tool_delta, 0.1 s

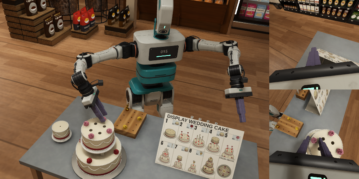R -131 905 994, 43 90 -5, -10 0 -99, 42. L 586 848 937, 13 71 -69, -98 -3 -21, 0. Base. Camera 1979, 2 59 81, 100 -4 0

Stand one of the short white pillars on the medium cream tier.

R520492483500500500500 L500500500 B500500500
